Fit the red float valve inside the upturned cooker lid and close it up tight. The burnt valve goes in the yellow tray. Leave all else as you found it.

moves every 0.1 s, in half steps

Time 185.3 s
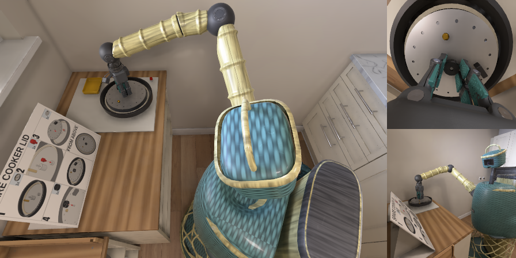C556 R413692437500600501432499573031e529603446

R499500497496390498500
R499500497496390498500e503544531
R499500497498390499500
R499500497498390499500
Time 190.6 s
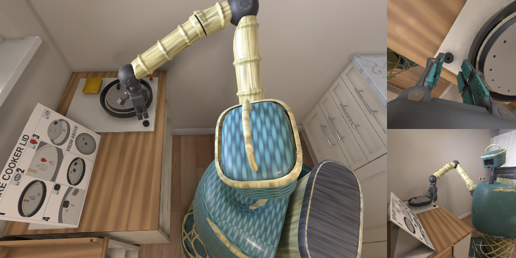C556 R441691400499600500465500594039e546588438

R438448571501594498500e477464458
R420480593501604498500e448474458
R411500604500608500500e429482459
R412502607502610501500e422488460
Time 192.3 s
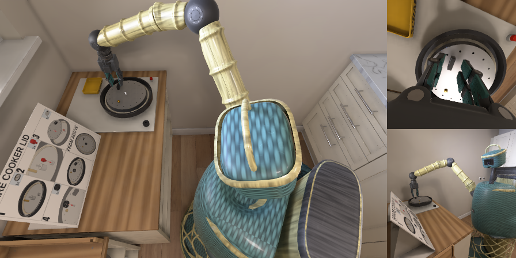C556 R401685448500600500600500509038e510585420

R498512499500504500500
R498526499500508500500
R498534499
R499532497500504500500
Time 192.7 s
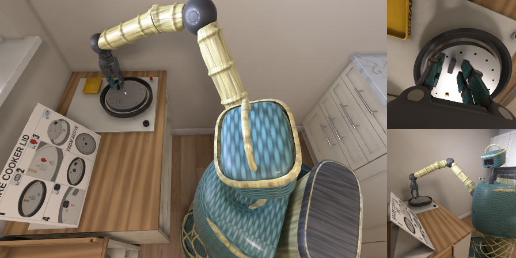C556 R401690448500600500600500506038e508586420

R499522497
R498512499
hold
hold
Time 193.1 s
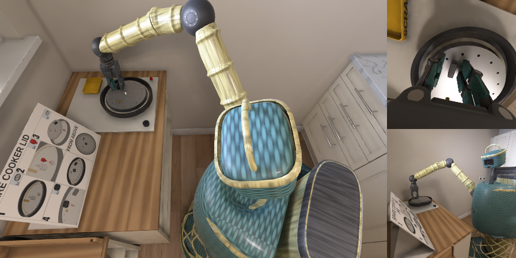C556 R400694448500600500600500505038e507587420

R501500498500500500462
hold
hold
hold
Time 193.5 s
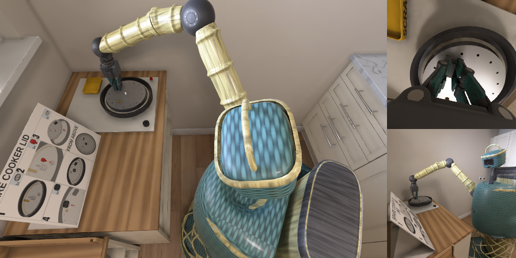C556 R401694448500600500600500505012e507587420

hold
hold
R500492500
R500482500
R498470499
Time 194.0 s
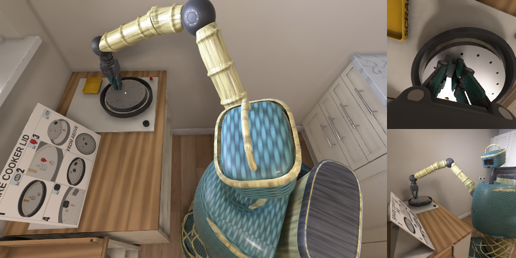C556 R401692448500600500600500505012e507586419

R499462493e512490495
R506462469e517480486
R512466440e520468472
R519476406e520460459
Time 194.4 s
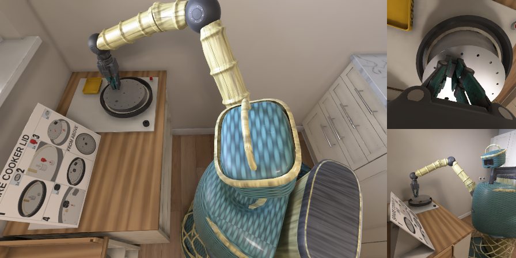C556 R402685439499600500600501505012e511582416

R524488381e519456449
R528496369e517456443
R529496368e515458442
R528498369e513462443
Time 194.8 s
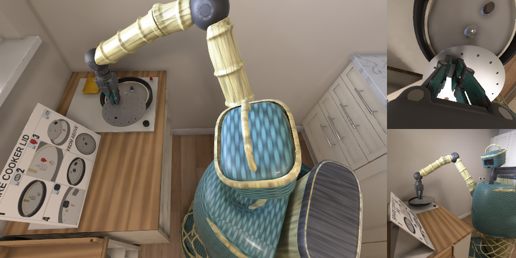C556 R409684411499600501600501505012e515572403

R528498369e511466442
R528498369e510468439
R528500369e507470438
R529510372e501476439
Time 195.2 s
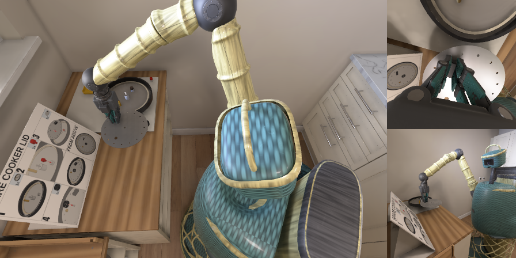C556 R415685384499600501600501505012e517564389

R526524382e492484443
R518556417e471500461
R510586453e451516482
R503596481498500499500e444526499
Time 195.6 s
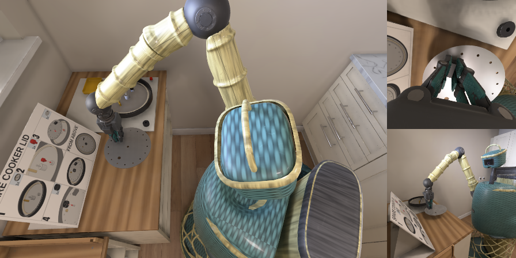C556 R418696368500600501600500505012e512563379

R500586496e448528504
R501558498e461522504
R500534500
R500514500
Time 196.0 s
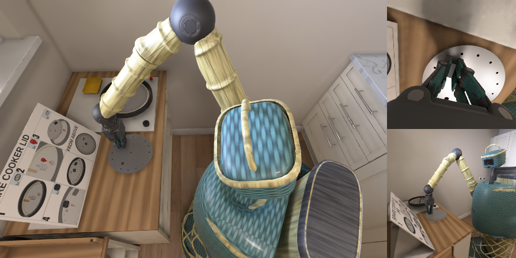C556 R418710368499600501600500505012e503568379

hold
hold
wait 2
R500502500
R500506500
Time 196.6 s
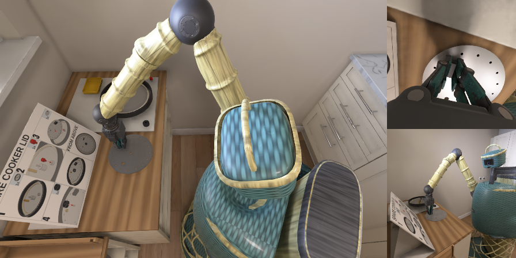C556 R418711368499600500600501505012e502568379

R501508498
R500498500
hold
hold
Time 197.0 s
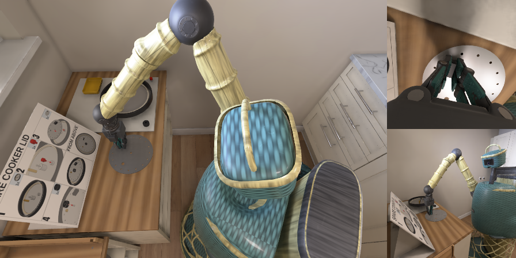C556 R418711368500600500600500505012e502568379

hold
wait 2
R500500500500500500522
hold
hold
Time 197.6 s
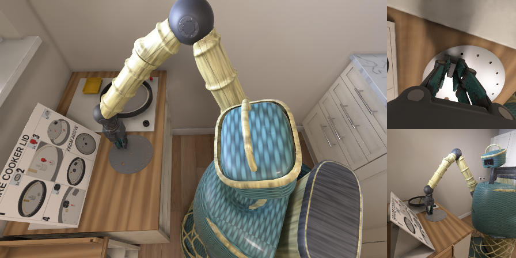C556 R418711368500600500600500505028e502568379

R501498498
hold
R500494500
R500490500
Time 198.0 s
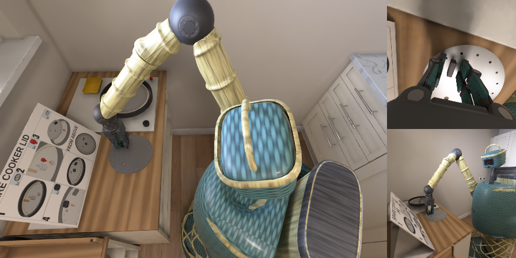C556 R418711368500600500600500505034e502568379

R500482500
R501476498
R500454500
R499426502e545478504
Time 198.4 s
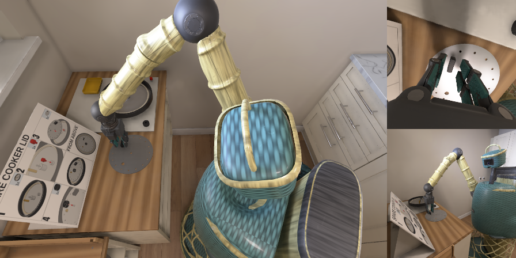C556 R418705368500600500600500505034e506566379

R499404518e558476515
R501400544e561480526
R501426582e550494546
R500464616e532510563
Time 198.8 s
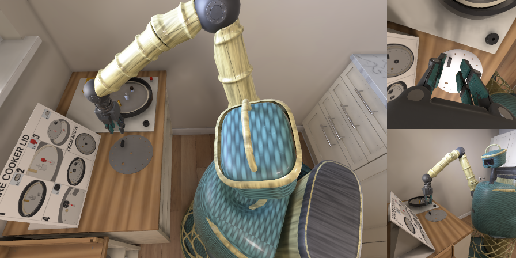C556 R418685377499600500600501505034e519562385

R497494635e515522572
R500502639e511526572
R501502637e511528568
R501500637e509530567
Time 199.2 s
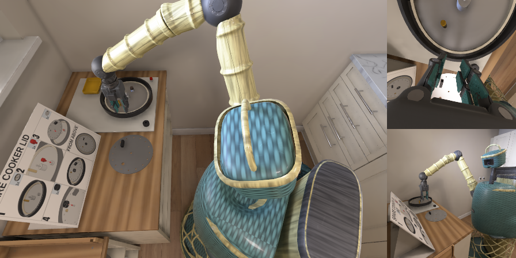C556 R418684403500600500600500505034e522567401

R498502638e507532563
R499502636e504534559
R500502634e502536558
R499504627e500536555
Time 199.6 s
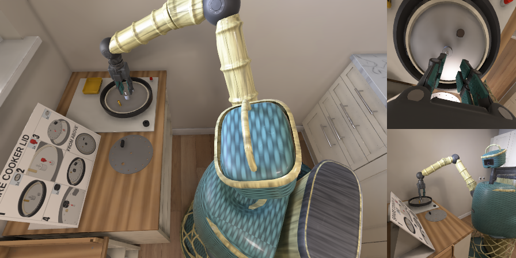C556 R418684436500600499600500505034e524575415

R499518598e493532542
R500532555e488524526
R500530521
hold
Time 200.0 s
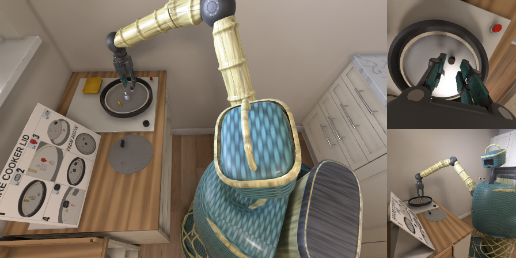C556 R417689450500600500600500505034e523580422

hold
hold
hold
R500514500
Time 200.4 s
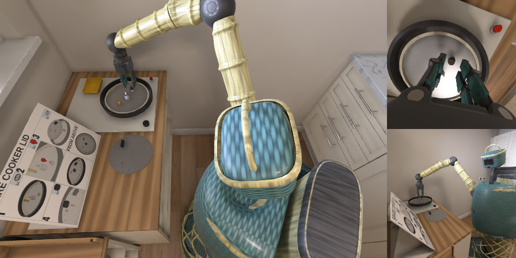C556 R418689450500600500600500505034e523580421

R500526500
R499534502
R500532500
R501522498
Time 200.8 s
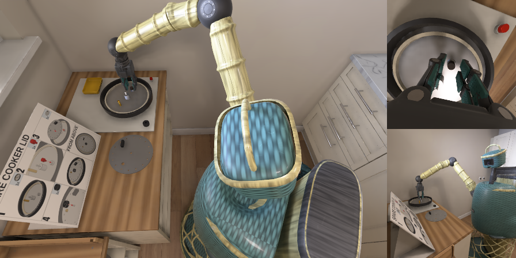C556 R417696450500600500600500505034e520582422

R501512498
hold
hold
R500500500500500500466
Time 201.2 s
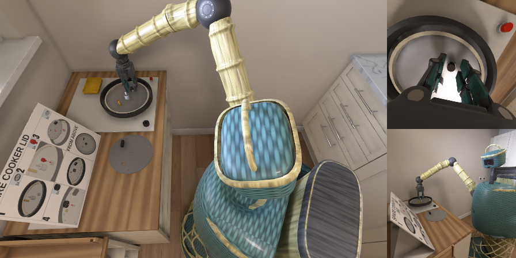C556 R418698450500600500600500505034e520582422

hold
hold
hold
hold
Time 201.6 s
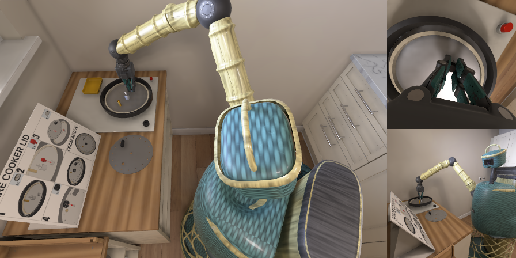C556 R418698450500600500600500505014e520582423

hold
R498494499
R498488499
R501482498e508498502
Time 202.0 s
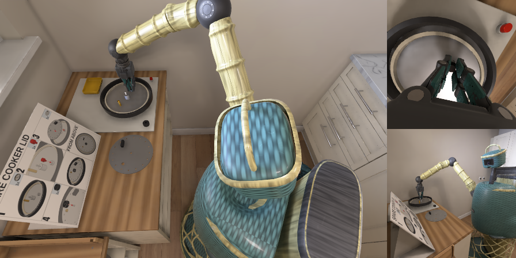C556 R417697450500600500600500505014e520582422

R498474499
R490452501
R475434504
R437442511e461512492
